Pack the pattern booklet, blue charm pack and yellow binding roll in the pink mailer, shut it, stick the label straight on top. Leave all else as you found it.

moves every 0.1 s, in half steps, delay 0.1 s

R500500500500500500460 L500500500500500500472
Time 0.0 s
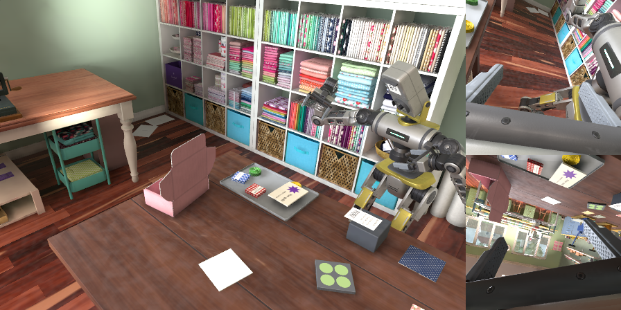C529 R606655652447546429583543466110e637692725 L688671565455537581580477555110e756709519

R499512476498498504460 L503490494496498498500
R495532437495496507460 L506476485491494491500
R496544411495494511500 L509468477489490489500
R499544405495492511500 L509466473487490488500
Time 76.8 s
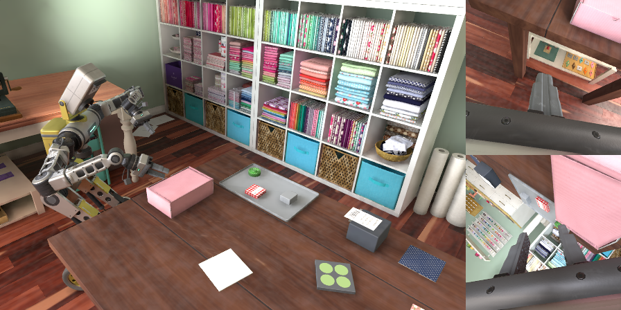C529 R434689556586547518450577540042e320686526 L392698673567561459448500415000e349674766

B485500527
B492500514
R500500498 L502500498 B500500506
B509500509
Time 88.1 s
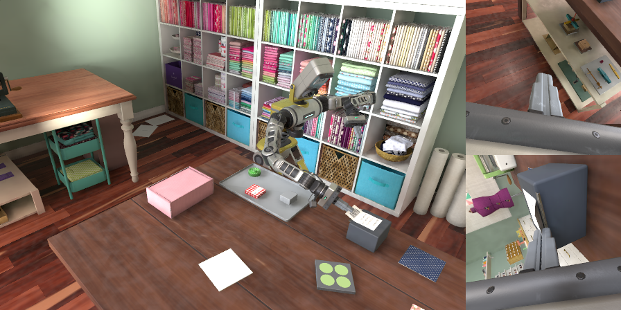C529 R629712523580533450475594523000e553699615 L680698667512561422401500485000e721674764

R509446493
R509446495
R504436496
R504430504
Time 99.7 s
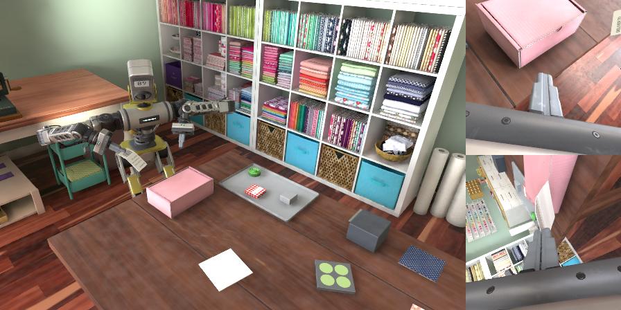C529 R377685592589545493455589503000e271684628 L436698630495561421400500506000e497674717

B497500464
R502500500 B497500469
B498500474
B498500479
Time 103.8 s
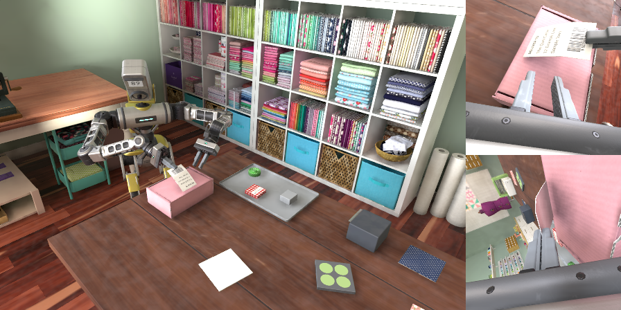C529 R440698577580537453472592525000e328699609 L462700585460564435415500553025e493682691

R486540513505500507500 L451518436
R489536511507500507500 L447528434
R493532505507500507500 L451534438
R498520502 L467534458
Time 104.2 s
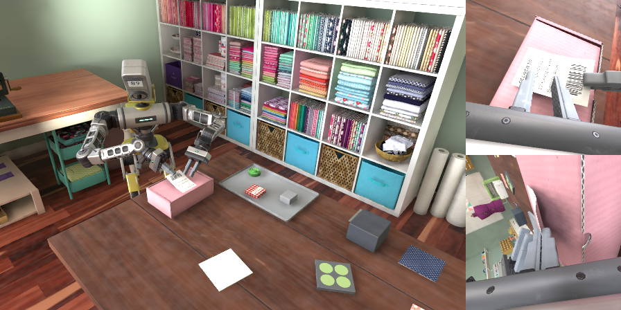C529 R437707579578543454468590529000e325702609 L452705572459564435415500553025e485683679

R498508500502500502500 L482534480
R500502500 L495532491
R500500500 L496528496
L498520498
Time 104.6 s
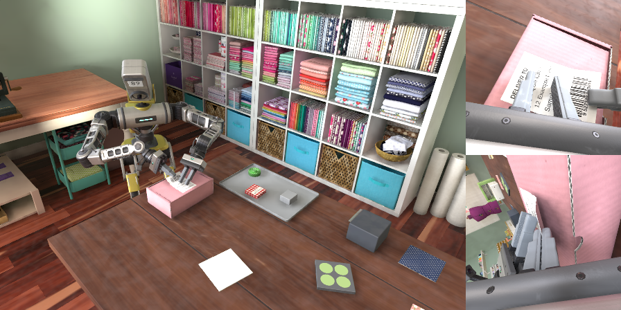C529 R437709579577545455466589530000e325703610 L448711567459564435415500552025e481686674

hold
L500516502
hold
R500500500500500500500
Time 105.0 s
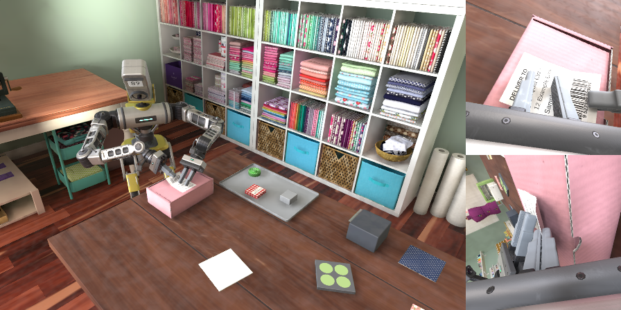C529 R437710579577545455466589531000e325703610 L448711567459563434415500552025e481687674

hold
hold
hold
R500500500498500500513
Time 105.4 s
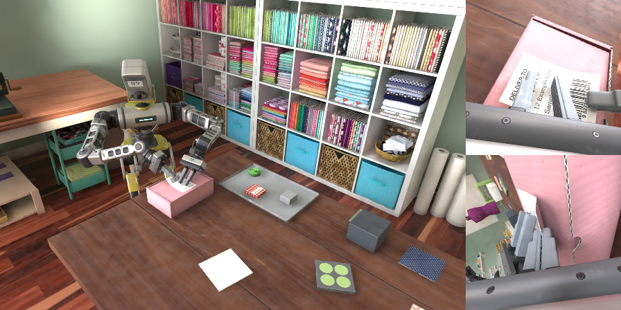C529 R437710579577546455465588531000e326703610 L448711567459563434415500552025e481687674

hold
hold
hold
R500504498502500500500
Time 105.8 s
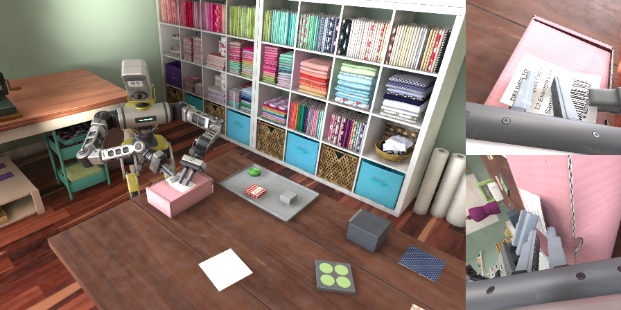C529 R437709579577545455466589530013e325703610 L448711567459563434415500552025e481687674

R500502498
hold
hold
hold
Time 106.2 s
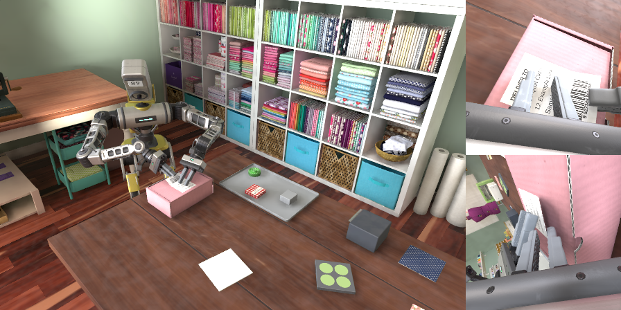C529 R437709579577546455465589531013e325703610 L448711567459563434415500552025e481687674

hold
hold
R502502498498500498500
hold
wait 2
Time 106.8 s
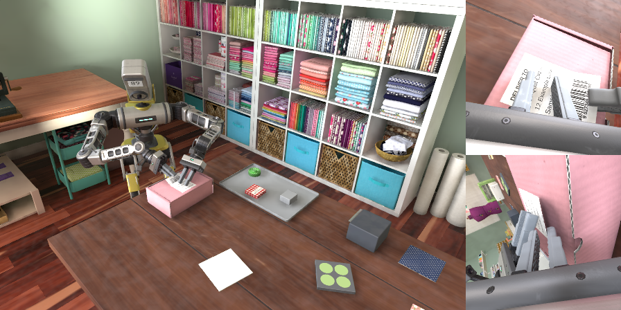C529 R437710579577544455466589530013e325703610 L448711567459563434415500552025e481687674

hold
R486494513
R473486525
R471482525500498504500
R480482520501494508500
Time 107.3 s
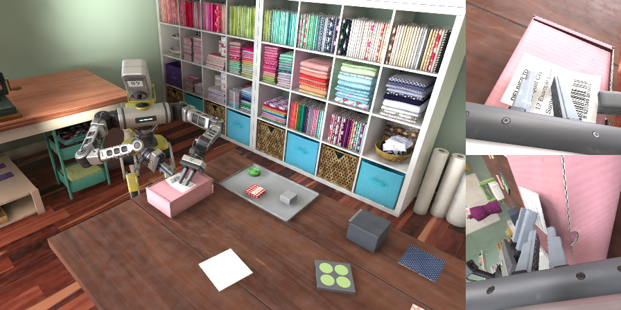C529 R434708582577544455466589530013e323703610 L448711567459563434415500553025e481687674

R497480512500488514500
R512478501502482520500
R529484489501480522500
R536496480502484518500
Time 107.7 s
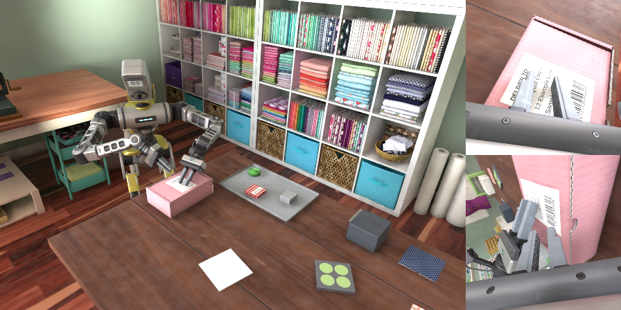C529 R433703585576552461455585527013e322697608 L448711567459563434415500552025e481687674

R533514478501492510500
R523528478
R512534487
R505532494500500500500
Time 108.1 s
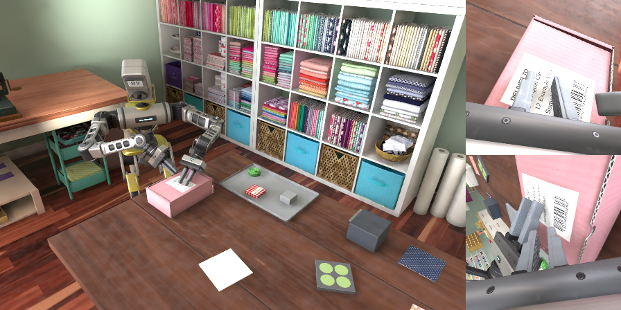C529 R439705581574559467446581524013e330693608 L448711567459563434415501552025e481687674

R502530498
R500530498
R500520498
hold
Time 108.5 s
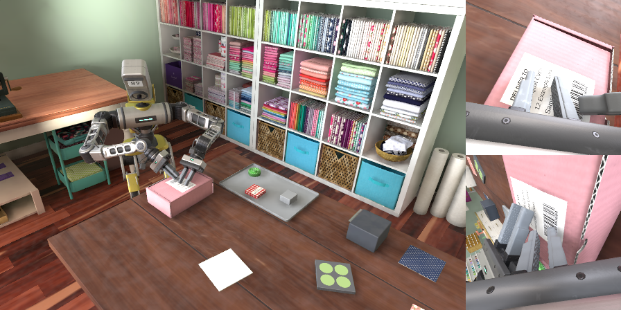C529 R440711580574558467447581523012e330696609 L448711567460563434415501552025e481687674

hold
R500498500 L504498502
R500480500 L507480507
R500464500 L507464507
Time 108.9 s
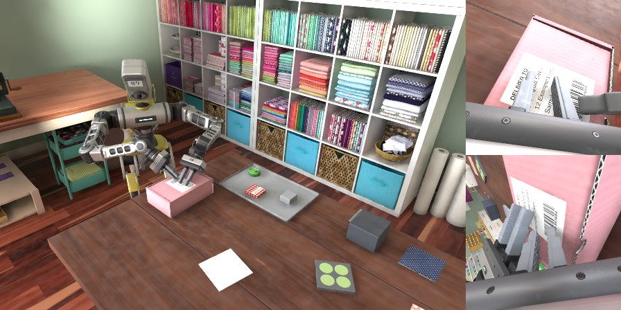C529 R440711580574558467447581523013e330696609 L448711567460564434415500553025e481686674

R500458500 L505458509
R500476500 L504474504
R500490500
hold
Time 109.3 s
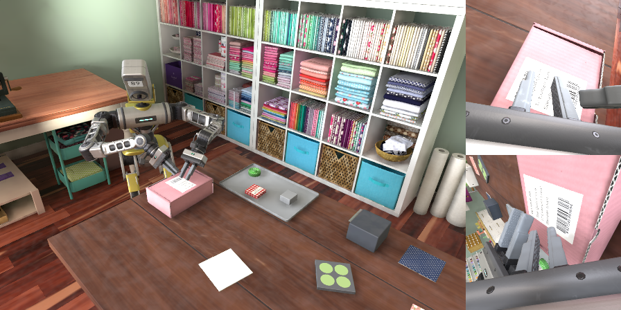C529 R440704580574559467446581524013e331692608 L449705569460564435415500553025e482683675

hold
hold
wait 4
R475474491500500500540 L521482531500500500540
R452448482500500500540 L539464561500500500540
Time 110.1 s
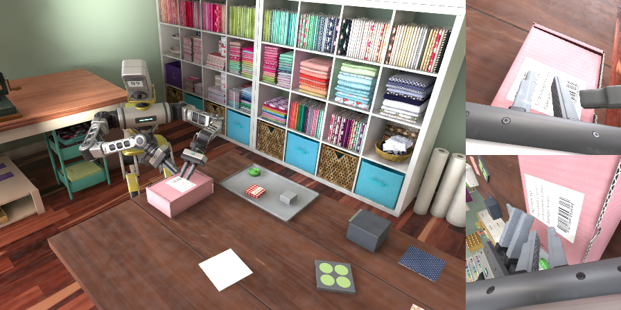C529 R440704580574559467446581524013e331692608 L449704569460564435415500553025e481683675

R442434481500500500540 L550454578500500500540
R444438480500500500540 L548458576500502500540
R444440478500500500540 L548458574500502500540
R448442480500500500516 L544460569
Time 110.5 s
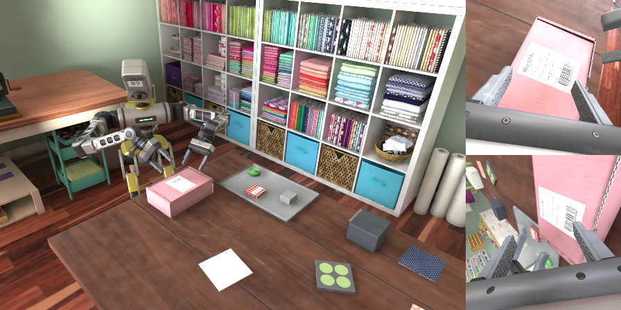C529 R429692576574559467446581524094e323687607 L458696583460564435415500553101e491681688

R467464486 L527476545502500500500
R489488495
hold
hold
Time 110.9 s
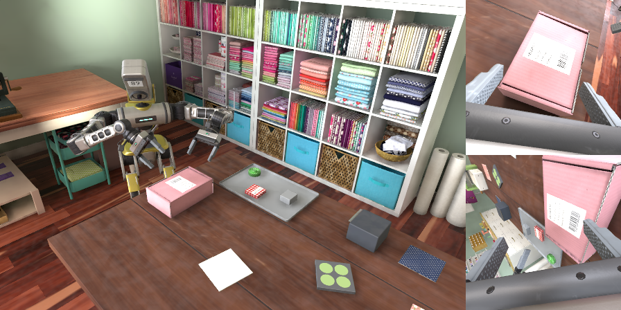C529 R422684573574559467446581524110e319684608 L464691593460564435415500553110e495680696

hold
L500500500
hold
hold
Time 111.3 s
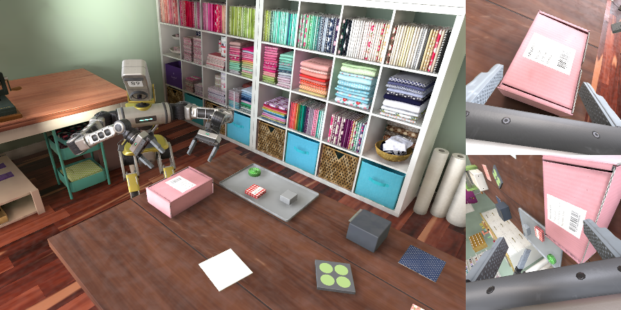C529 R422684573574559467446581524110e319684608 L464691593459564435415500553110e495679696

hold
hold
hold
hold
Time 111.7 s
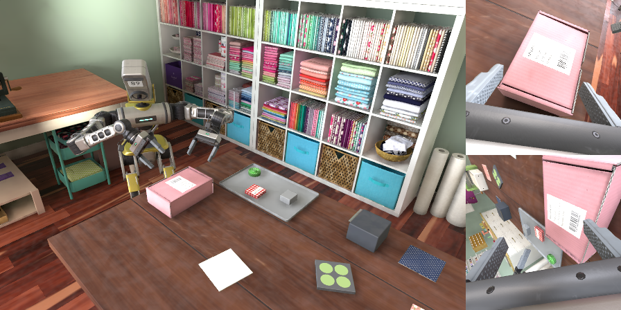C529 R422684573574559467446581524110e319684608 L464691593459564435415500553110e495679696

done
